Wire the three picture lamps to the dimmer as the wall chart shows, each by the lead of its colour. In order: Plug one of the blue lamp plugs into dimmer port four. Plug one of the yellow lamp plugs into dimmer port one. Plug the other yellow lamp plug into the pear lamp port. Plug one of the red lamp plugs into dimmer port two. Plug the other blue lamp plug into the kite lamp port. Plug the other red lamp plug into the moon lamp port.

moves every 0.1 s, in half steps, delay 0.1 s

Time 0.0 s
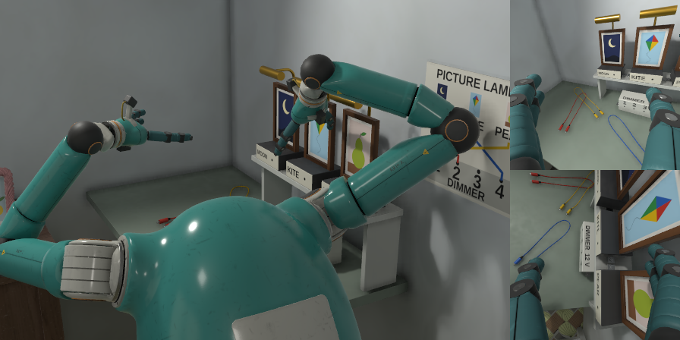C520 R527613622493578562581468550126t500425646i512574647m488574647e598592564 L444606621555513582580517443126t500575645i512426647m488426647e369658558

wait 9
Lt500499500i500501500m500501500
L500498500t500491500i500509500m500509500
L500496500t500488500i500512500m500512500
Lt500489500i500511500m500511500
Lt500491500i500511500m500511500
Lt500493500i500511500m500511500
Lt500494500i500511500m500511500
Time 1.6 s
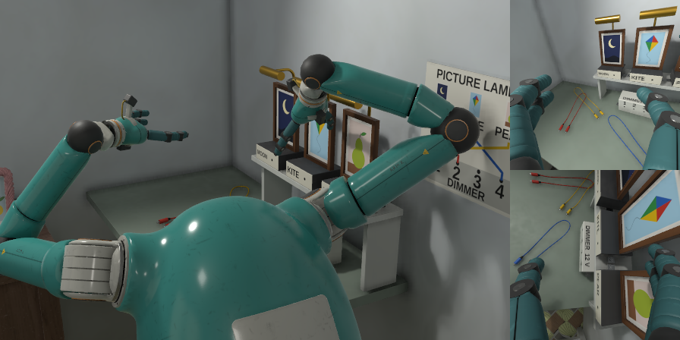C520 R527613622493578562581468550126t500425646i512574647m488574647e598592564 L444605621555513582580517443105t500562646i512440647m488440647e369657559

Lt500494500i500511500m500511500
Lt500494499i500511497m500511497
Lt500493499i500511493m500511493
Lt500492500i500512488m500512488
L500498500t500491497i500512486m500512486
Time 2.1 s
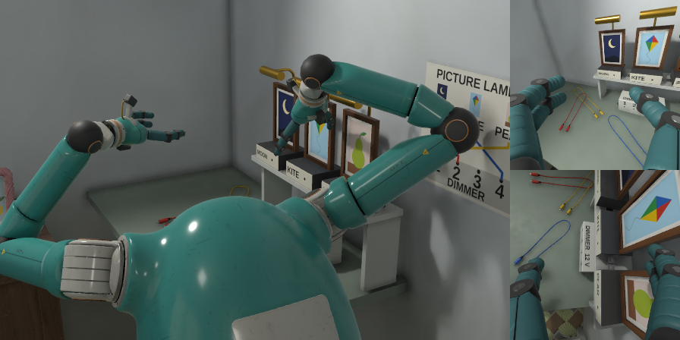C520 R527613622493578562581468550126t500425646i512574647m488574647e598592564 L444605621555513582580517443077t500552645i512457644m488457644e369657559

L501494502505500502500t500491495i500511490m500511490
L501488506513500505500t500491491i500511495m500511495
L500480509519498509500t500490488i500510498m500510498
L500470511527498512500t500489489i500505500m500505500e497494497
L500462511535498515500t500491493i500505500m500505500e493492494
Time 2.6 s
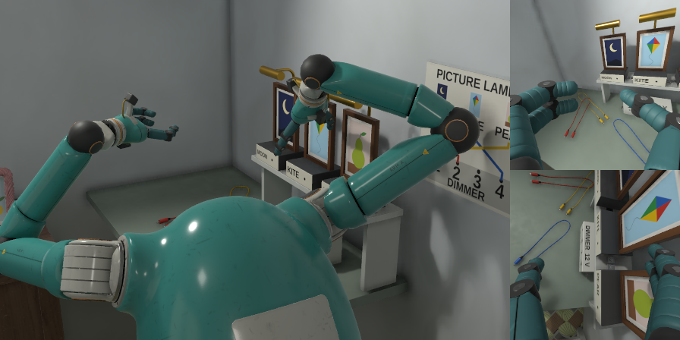C520 R527613622493578562581468550126t500425646i512574647m488574647e598592564 L444602622554508583580525445046t500538637i512475631m488475631e369657559

L500456511541496519500t500493497i500504500m500504500e495494498
L501448508550494523500t500494499e497494499
L503442503559492528500t500494500e497494497
L505440496563490533500t500497500e497494497
L510436489570488538500t500495499i500502499m500502499e497492497
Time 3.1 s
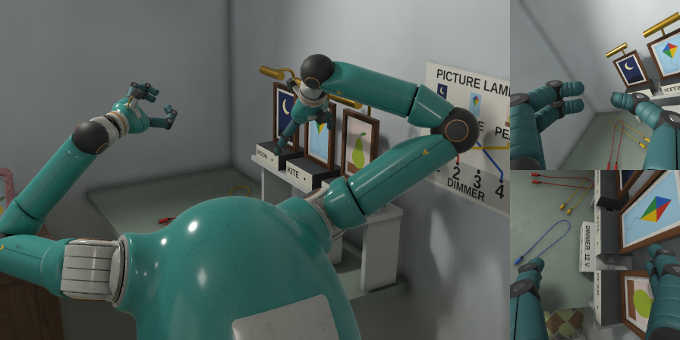C520 R527613622493578562581468550126t500425646i512574647m488574647e598592564 L445588625551483584573560468028t500526630i512480631m488480631e367655558

L517436479577486544500t500496500i500501500m500501500
L525444467581484549500t500496499i500503499m500503499
L533452456586480553500t500500501i500500501m500500501
L541462446592478557500t500499500i500499500m500499500
L551480437597478559500
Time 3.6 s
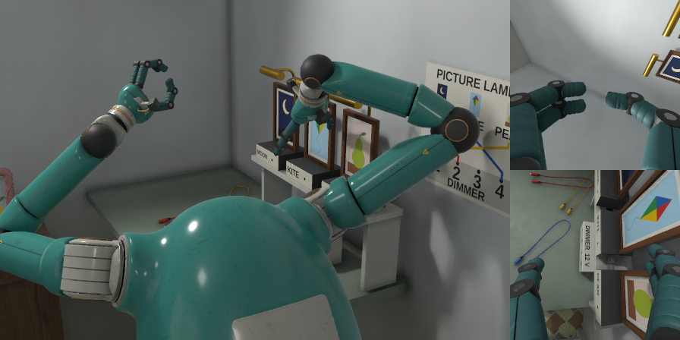C520 R527613622493578562581468550126t500425646i512574647m488574647e598592564 L450571617556449566538586534021t500521629i512482630m488482630e366652557

L558500430601476562500i500499500m500499500
L564522427604476565500
L568548427608480568500
L568576432608482568500
L563600441610486569500
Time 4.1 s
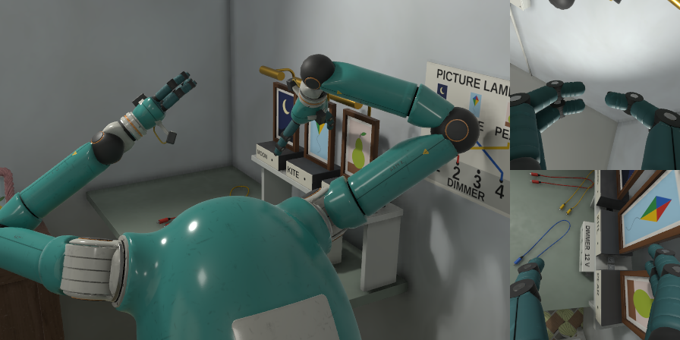C520 R527613622493578562581468550126t500425646i512574647m488574647e598592564 L467574597580445525485522596022t500520629i512481630m488481630e365649556

L555622451608492569500
L541640459607500570500
L529650463602510570500
L519652459598520572500
L507644457591528571500
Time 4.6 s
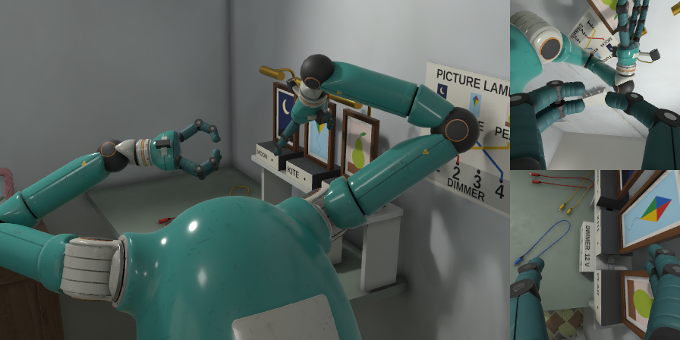C520 R527613622493578562581468550126t500425646i512574647m488574647e598592564 L482610583600497496500422562022t500520629i512481630m488481630e363646555

L493636466584534569500e511472519
L477626484576536566500e518480525
L461614502571534564500e515474519
L449596514566532562500e514472516
L443580524559530561500e515476518
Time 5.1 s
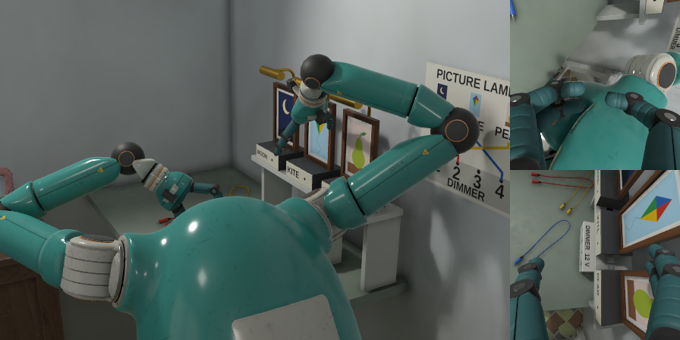C520 R527613622493578562581468550126t500425646i512574647m488574647e598592564 L477648577577563492562423484022t500520629i512481630m488481630e366640559

L440562532552528557500e514476516
L441544535546524554500e513474514
L443530535540520550500e513480514
L447518533533516544500e512486512
L453510532528514538500e510484508
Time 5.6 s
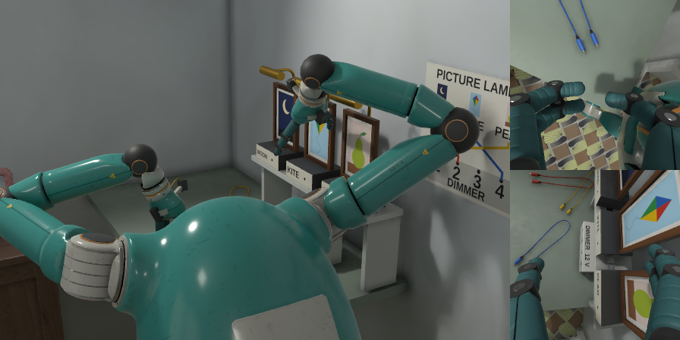C520 R527613622493578562581468550126t500425646i512574647m488574647e598592564 L460665586536592517578480441022t500520629i512481630m488481630e369634563

L461504526524510533500e508482507
L468500521519508527500e507488506
L476498515514506520500e507494506
L484498509508504514500
L491498504503502507500
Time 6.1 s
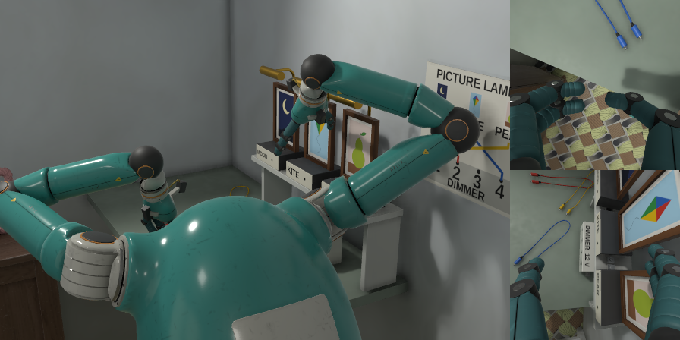C520 R527613622493578562581468550126t500425646i512574647m488574647e598592564 L450666593511593534573515433022t500520629i512481630m488481630e371631564

hold
hold
hold
B501502497
B503507491
B507512482
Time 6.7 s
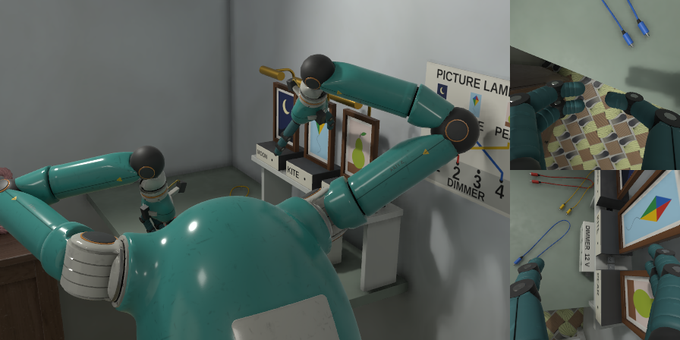C520 R528613622493578562581468550126t500425646i512574647m488574647e598592563 L448666594508593535571519433022t500520629i512481630m488481630e371630565

B510518474
B512523467
L498502501 B515528462
B517531457
B518532453
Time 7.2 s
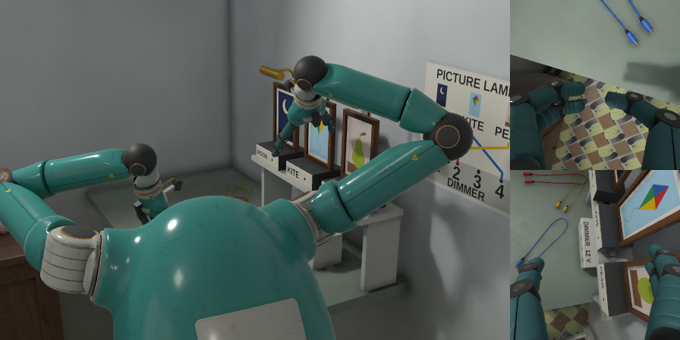C520 R527613617499578563586468541126t500425646i512574647m488574647e591592552 L445666598512593534564519426022t500520629i512481630m488481630e365630577

B519533451
B519534451
B518534452
B517531455
B516528458
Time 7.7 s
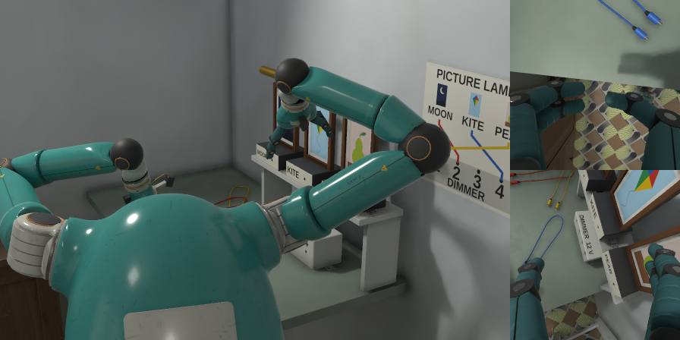C520 R523613611511578562592468525126t500425646i512574647m488574647e575592534 L440666606518593531549519415022t500520629i512481630m488481630e357630601

B514525464
B511521470
B508516478
B505510486
B503504494
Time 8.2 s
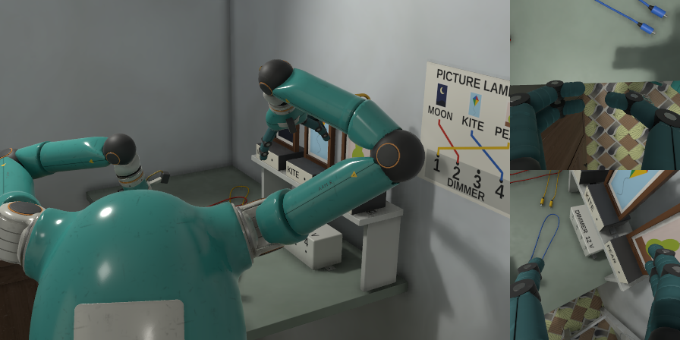C520 R521613606519578560594468512126t500425646i512574647m488574647e562592524 L437666613522593528538518409022t500520629i512481630m488481630e355630618

B502502495
B502503489
B505507479
B508510470
B510513461
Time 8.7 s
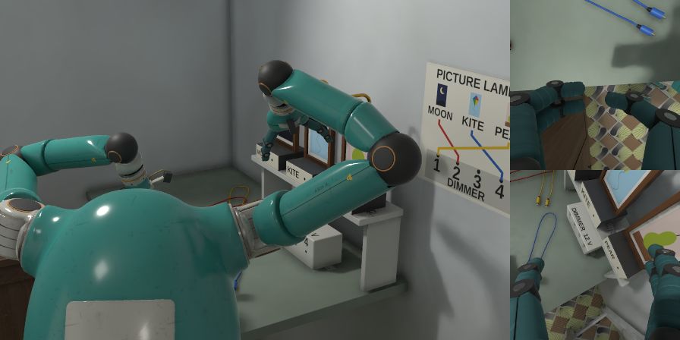C520 R522613604521578559594468508126t500425646i512574647m488574647e559592520 L439666614523593527534519408022t500520629i512481630m488481630e357630623

B512515454
B514518447
B515520440
B517521434
B519522430
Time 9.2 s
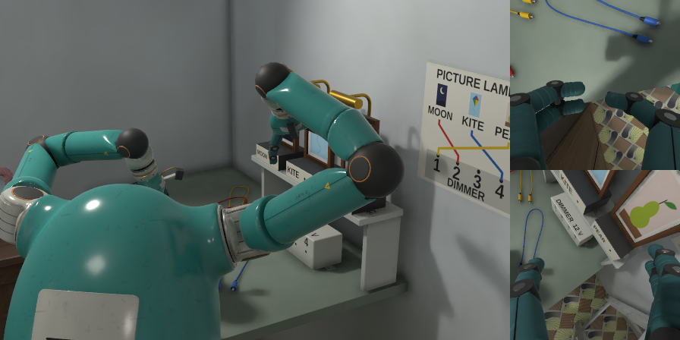C520 R527613595532578554594468491126t500425646i512574647m488574647e548592506 L447666620528593523516519403022t500520629i512481630m488481630e368630644

B520523425
B520524422
B521525421
B521526420
B521526419
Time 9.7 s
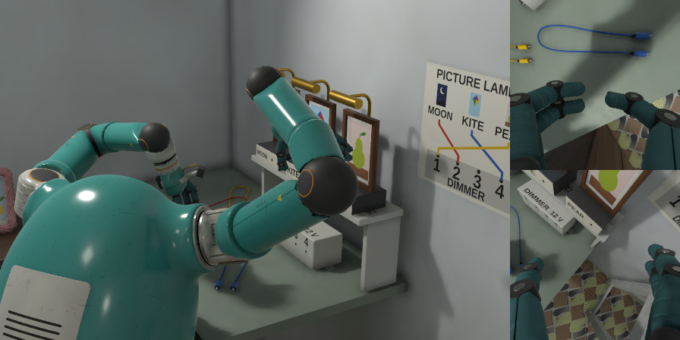C520 R531613579546578543588468464126t500425646i512574647m488574647e526592488 L461666626533593514488519402022t500520629i512481630m488481630e392630672

B521525421
B521524424
B520523426
B518522430
B516520436
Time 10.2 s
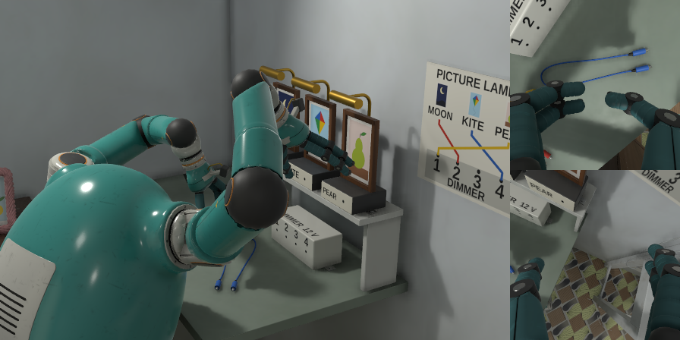C520 R530613563556578527573468440126t500425646i512574647m488574647e498592476 L477666628536593503460518410022t500520629i512481630m488481630e425630692

B515518442
B513517449
B511515456
B509512464
B507509472
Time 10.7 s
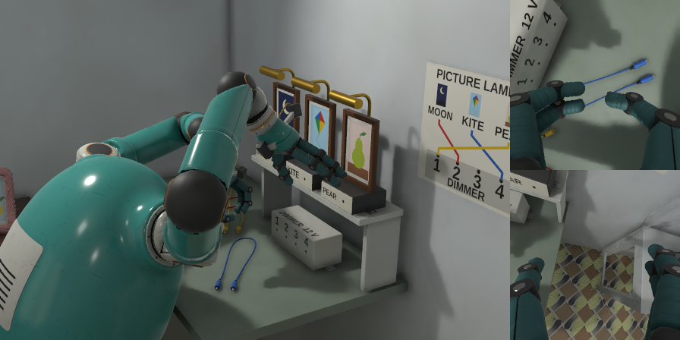C520 R526613551561578515559468426126t500425646i512574647m488574647e476592474 L489666627536593495441518421022t500520629i512481630m488481630e451630700

B505506481
B503503490
hold
hold
hold
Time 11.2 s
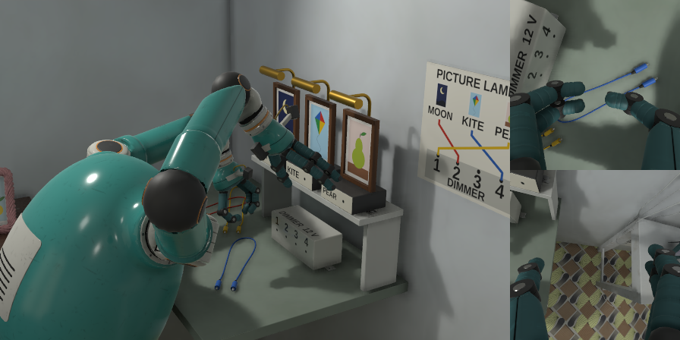C520 R525613548562578511554468422126t500425646i512574647m488574647e470592474 L492666625535593493437519425022t500520629i512481630m488481630e459630701

hold
hold
R512514497498500501500e526510495 L499504498502506499500
R527530492e552524489 L496508495504514500500
R543544489497502503500e569534486 L496514491506522499500
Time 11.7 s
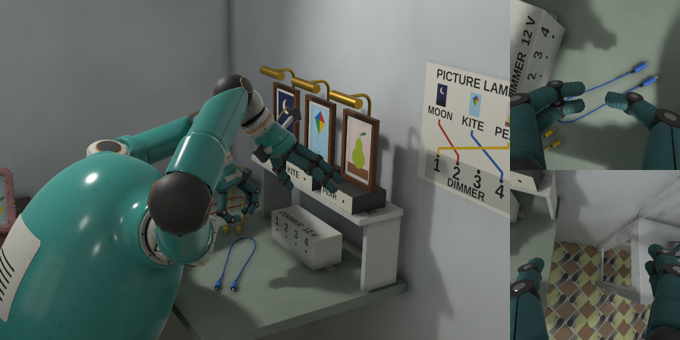C520 R526615548561578510554468422126t500425646i512574647m488574647e472593474 L492666625535593493434520427022t500520629i512481630m488481630e459631701

R551554486e575544490 L494516487508526499500
R559562484495502502500e555540490 L492518486510530498500
R563568484493502503500 L490520487510534498500
R565570484493502503500 L490520487509536500500
R566570481493502503500 L490520487508536503500
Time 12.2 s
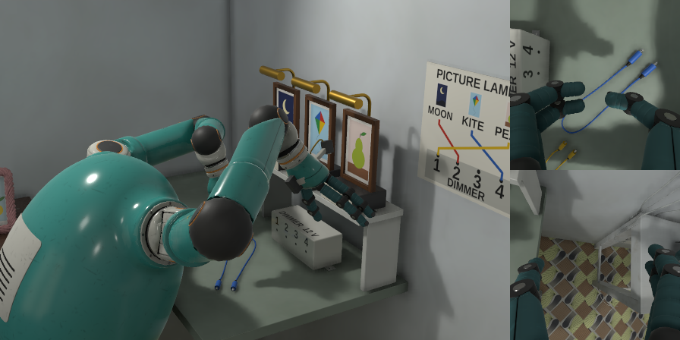C520 R542631544559581506554466423126t500425646i512574647m488574647e487602471 L490671622535593491417526450022t500520629i512481630m488481630e461633700

R568572480495502502500 L492520486506534504500
R566570481495502502500 L492520488502534505500
R559562484494502501500 L492520488500536509500
R551554488496502500500 L493520490498534510500
R543544489496502502500 L495518489496534511500
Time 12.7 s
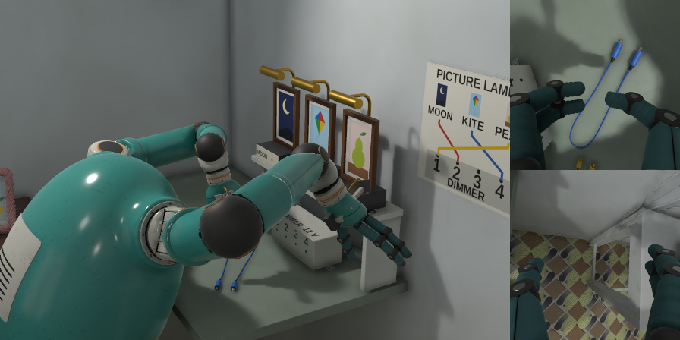C520 R559650539556583500554464424126t500425646i512574647m488574647e491602472 L488677618525595484404522481022t500520629i512481630m488481630e461638699

R531534490 L492520488494534511500
R517520494 L495520489493530510500
L494522492494526507500
L496528495495518504500
L497534497498510501500
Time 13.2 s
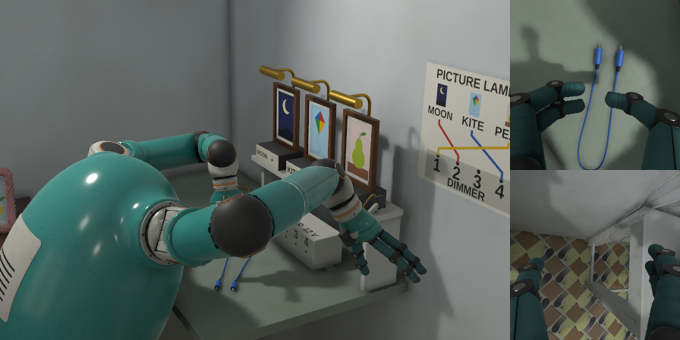C520 R564656538556583499554463424126t500425646i512574647m488574647e495602474 L486683615511596475401514508022t500520629i512481630m488481630e460645700

L499524498500504500500
hold
hold
hold
L503512483502500505500
L508526465505502511500
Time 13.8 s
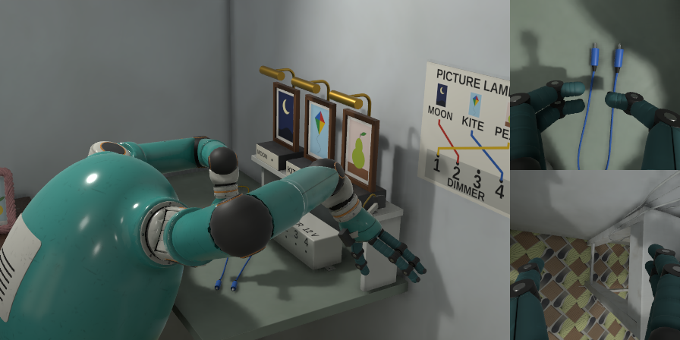C520 R564656538556583499554463424126t500425646i512574647m488574647e495602474 L486687615510596474402514511022t500520629i512481630m488481630e459648700

L512538455507502515500
L514544454507500516500
L509540467505500511500
L503534483
L500526496499500503500
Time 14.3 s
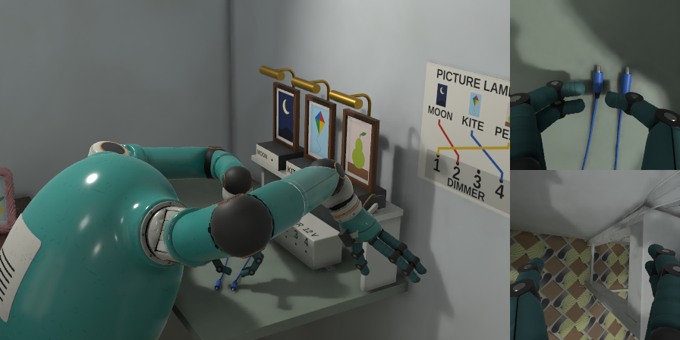C520 R565656538556583499554463424126t500425646i512574647m488574647e495602474 L488697605498598479401501512022t500520629i512481630m488481630e469653688

L502518499
L506512499500500500500
L513508499
L514504498
L513502499
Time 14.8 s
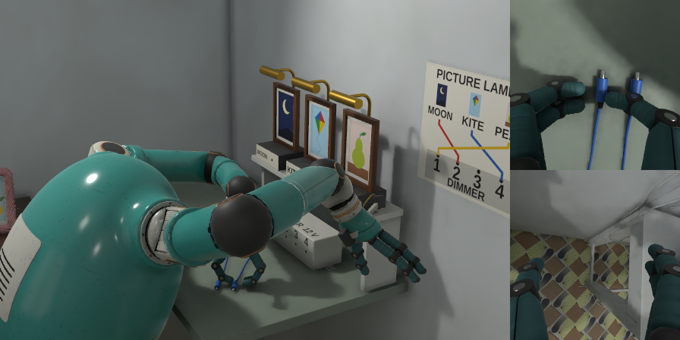C520 R564656538556583499554463424126t500425646i512574647m488574647e495602474 L490702604497598479401500512022t500520629i512481630m488481630e469656687

L508504499
L502508499
L500508500
L500506500
L500506500
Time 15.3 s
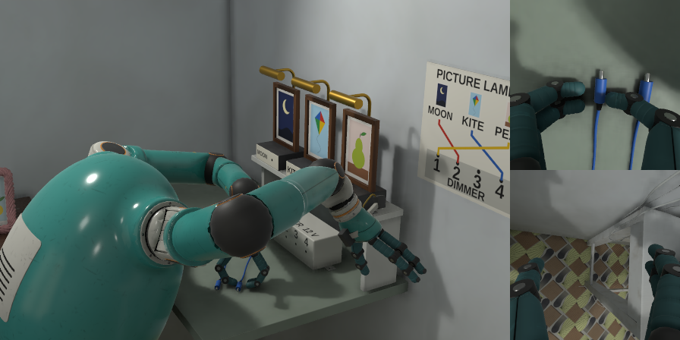C520 R564656538556583499554463424126t500425646i512574647m488574647e495602474 L491703603497598479401500512022t500520629i512481630m488481630e469657687

hold
Lm500499502
hold
Lt500496500i500504500m500502502
Lt500495500i500505500m500503502
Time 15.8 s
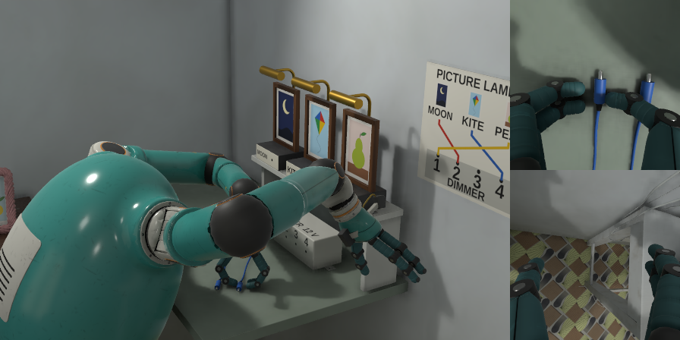C520 R564656538556583499554463424126t500425646i512574647m488574647e495602474 L492703603497598479401500512022t500520629i512481630m488482629e469657686

Lm500504501
Lt500496500i500505500m500504501
Lt500497500i500505500m500504501
Lt500497500i500505500m500503501
Lt500502500i500501500m500503501
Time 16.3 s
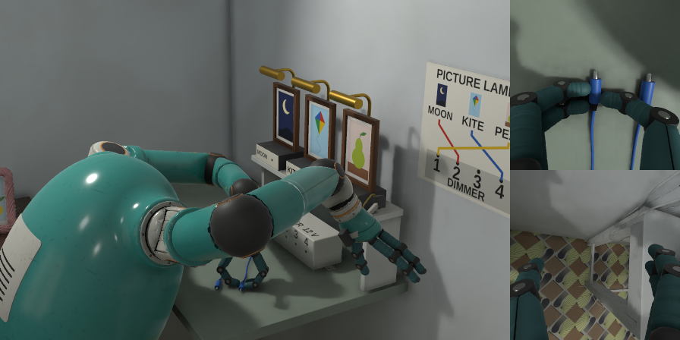C520 R564656538556583499554463424126t500425646i512574647m488574647e495602474 L492703603498598479401500512010t500514630i512488631m488487629e469657686

Lt500502500i500499500m500503502
Lm500503502
Lm500504501
Lm500504501
Lm500504501
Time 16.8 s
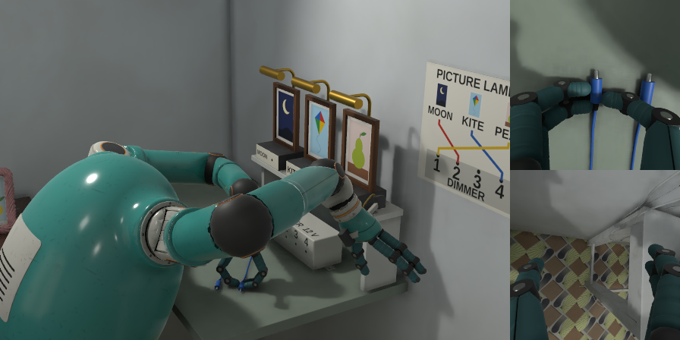C520 R564656538556583499554463424126t500425646i512574647m488574647e495602474 L492703603498598479401500512010t500516630i512487631m488491630e469657686

Lt500496498i500502499m500501500
Lt500490495i500507497m500504498
Lt500485491i500511494m500508495
Lt500486491i500511493m500510494
Lt500486491i500512493m500511494
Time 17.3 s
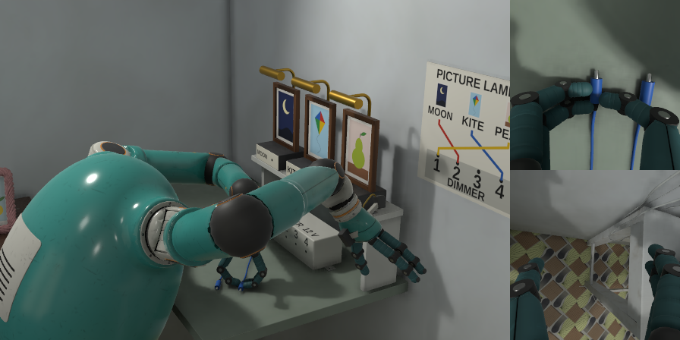C520 R564656538556583499554463424126t500425646i512574647m488574647e495602474 L492703603497598479401500512005t500513629i512489630m488492629e469657686

L498504501
hold
hold
L498496501
L498486501
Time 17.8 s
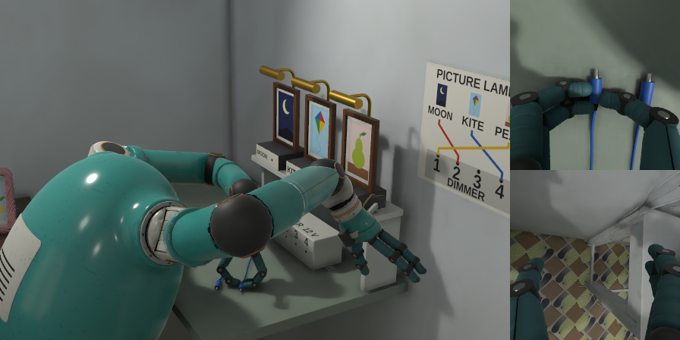C520 R564656538556583499554463424126t500425646i512574647m488574647e495602474 L491703603497598479401500512005t500512629i512489630m488492629e469657686

L500470500t500487492i500511494m500510495
L501458502499498498500t500490494i500509495m500508496
L503446503501488493500
L504440505501476487500m500508496
L506450508499464478500
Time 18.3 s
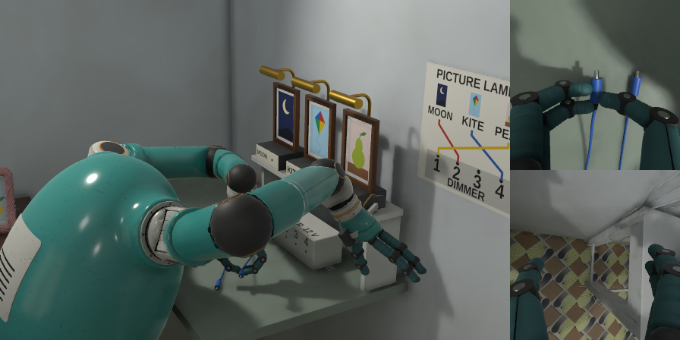C520 R564656538556583499554463424126t500425646i512574647m488574647e495602474 L492692604502598479400504506005t500513629i512489630m488492630e470651687

L508464512497456475500
L508472512495452474500
L509478511490452474500
L509482511487452477500t500489493i500510495m500509495
L510486513484452483500t500490494m500508496
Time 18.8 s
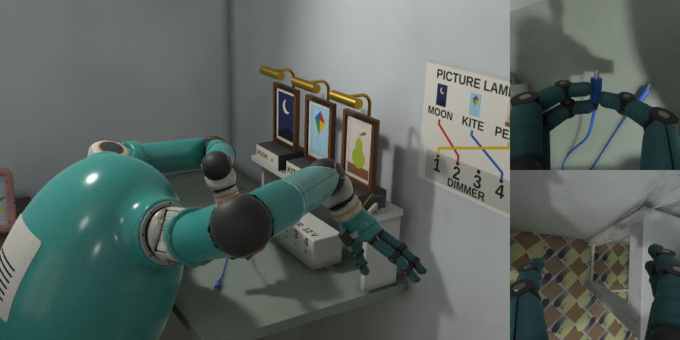C520 R564656538556583499554463424126t500425646i512574647m488574647e495602474 L495683607534592482410526464005t500513629i512489630m488492630e469646691

L512490512481450487500t500488493i500511495m500510495
L513494514479450492500t500490494i500510495m500508496
L513496514477450497500t500488493i500511494m500510495
L515498513474450501500t500489494i500510495m500509496
L514500511473452503500
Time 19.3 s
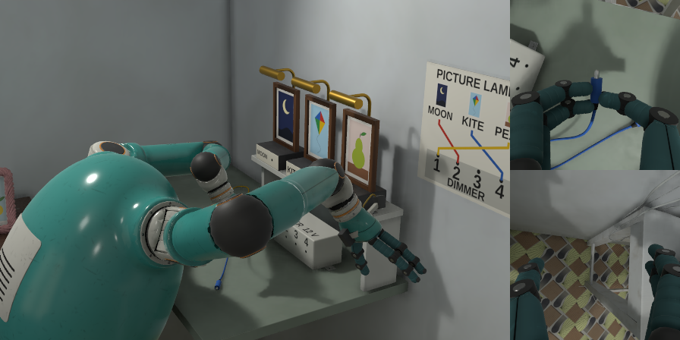C520 R564656538556583499554463424126t500425646i512574647m488574647e495602474 L499681611549586484440520423005t500513629i512489631m488492630e466650693

L515502513475452503500
L515504513477450504500
L515508513480450505500
L515512513485448505500e509498491
L515516513490446507500e518462492
